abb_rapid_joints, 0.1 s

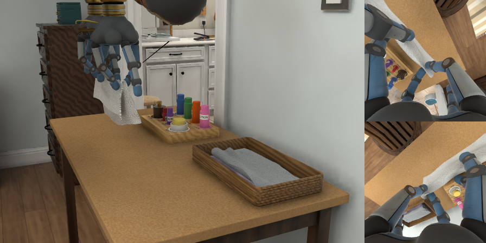R joints 19 56 -94 115 57 -100 85, 453 94 208, 0 1 -100, 99 17 1, 3, tips 0 -4 178, 115 0 177, 0 18 178, -116 0 177. L joints 76 70 -111 133 61 -89 71, 456 296 207, 0 0 -100, -99 -17 0, 3, tips 0 13 175, 116 0 177, 0 -10 173, -115 0 177. Torso joints 507. Base. Camera 162 -975 408, 40 88 -27, 91 -41 0
T_ROB_R: MoveAbsJ [18.9,56.4,-93.6,115.5,57.4,-100.3,84.7], vmax, fine, tool0;
T_ROB_R: g_MoveTo 2.6;
T_ROB_R: Set_thumb [0.0,-4.0,178.5];
T_ROB_R: Set_index [115.1,0.4,176.6];
T_ROB_R: Set_middle [-0.3,18.2,177.7];
T_ROB_R: Set_ring [-115.7,0.1,176.5];
T_ROB_L: MoveAbsJ [76.0,70.4,-111.0,132.7,61.3,-88.8,70.5], vmax, fine, tool0;
T_ROB_L: g_MoveTo 3.4;
T_ROB_L: Set_thumb [0.0,12.9,174.9];
T_ROB_L: Set_index [115.8,-0.2,176.7];
T_ROB_L: Set_middle [0.2,-10.1,173.2];
T_ROB_L: Set_ring [-115.1,-0.1,177.2];
Set_torso [506.7];
Set_base [0.0,0.0,0.0];

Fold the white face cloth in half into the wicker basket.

T_ROB_R: MoveAbsJ [23.5,59.6,-97.2,118.5,59.6,-98.2,84.7], vmax, fine, tool0;
T_ROB_R: g_MoveTo 0.0;
T_ROB_R: Set_thumb [0.0,9.9,169.6];
T_ROB_R: Set_index [115.7,0.3,176.5];
T_ROB_R: Set_middle [0.1,-1.2,167.1];
T_ROB_R: Set_ring [-115.6,0.1,176.6];
T_ROB_L: MoveAbsJ [71.9,68.5,-110.5,133.1,60.5,-90.7,75.3], vmax, fine, tool0;
T_ROB_L: g_MoveTo 0.0;
T_ROB_L: Set_thumb [0.0,6.0,170.9];
T_ROB_L: Set_index [115.8,-0.2,177.0];
T_ROB_L: Set_middle [0.1,-1.1,167.8];
T_ROB_L: Set_ring [-115.9,-0.1,177.3];
Set_base [0.0,-0.1,0.0];
